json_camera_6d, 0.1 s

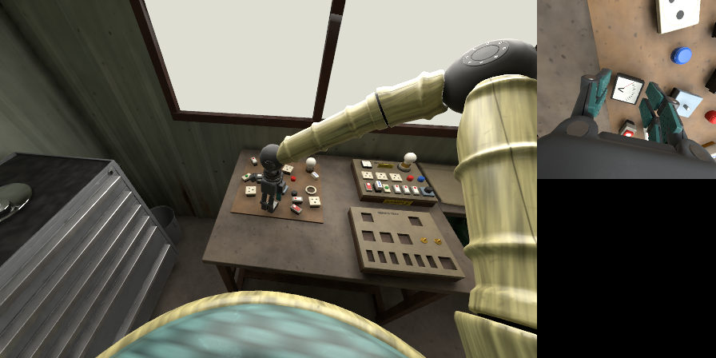R 13 93 812, -1 70 71, 47 -62 62, 59. Base. Camera 689, 0 -71 -71
{"arm": {"position": [0.013, 0.093, 0.812], "rotation": [-0.880, -0.341, 0.330, 0.475, -0.623, 0.622], "gripper": 0.059}, "base": [0.000, 0.000, 0.000]}

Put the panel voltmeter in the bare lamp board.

{"arm": {"position": [0.013, 0.095, 0.814], "rotation": [-0.880, -0.342, 0.329, 0.474, -0.624, 0.621], "gripper": 0.058}, "base": [0.000, 0.000, 0.000]}
